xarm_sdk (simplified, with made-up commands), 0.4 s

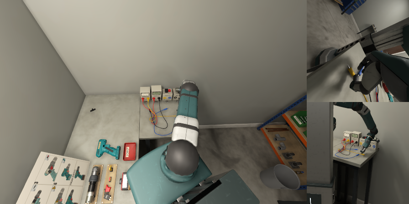R 403 -313 18, 7 33 -94, -94 34 5, 10, tips 17 29 106, 18 64 107, 6 44 74. Base. Camera 6 138 950, 53 -28 -80, -47 -88 0
arm.set_servo_cartesian([402.9, -312.9, 17.7, 176.9, 19.7, -111.0])
arm.set_gripper_position(89)
arm.move_thumb(17.5, 28.9, 105.8)
arm.move_index(17.6, 64.5, 107.4)
arm.move_middle(6.5, 43.5, 74.2)
base.move(0.0, 0.0, 0.0)

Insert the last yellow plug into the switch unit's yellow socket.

arm.set_servo_cartesian([403.4, -314.3, -2.3, 177.1, 19.5, -110.9])
arm.move_thumb(17.5, 28.1, 105.5)
arm.move_index(17.5, 64.2, 107.4)
arm.move_middle(6.4, 43.8, 74.1)
base.move(0.2, 0.0, 0.0)
